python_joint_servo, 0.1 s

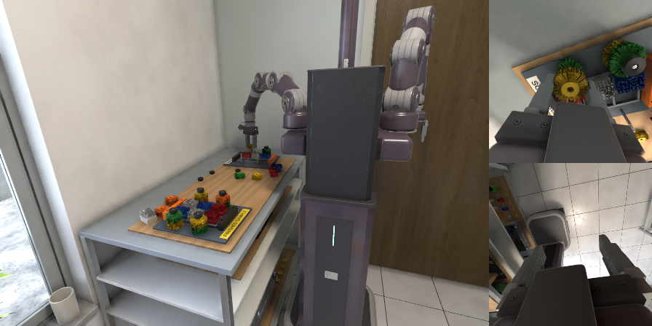R joints 20 6 28 126 0 20 -20, 306 -277 191, 0 0 -100, 0 -100 0, 94. L joints 44 59 17 58 0 47 -74, 431 546 87, -1 -1 -100, -50 -87 2, 54. Torso joints 784. Base. Camera -1042 -30 494, 87 37 -31, 38 -92 -5
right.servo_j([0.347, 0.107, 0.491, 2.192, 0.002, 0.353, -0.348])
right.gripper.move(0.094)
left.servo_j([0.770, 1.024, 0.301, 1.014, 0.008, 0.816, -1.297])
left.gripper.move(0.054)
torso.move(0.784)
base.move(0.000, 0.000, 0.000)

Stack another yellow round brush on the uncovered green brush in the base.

left.servo_j([0.771, 1.071, 0.307, 0.989, 0.008, 0.785, -1.298])
left.gripper.move(0.048)
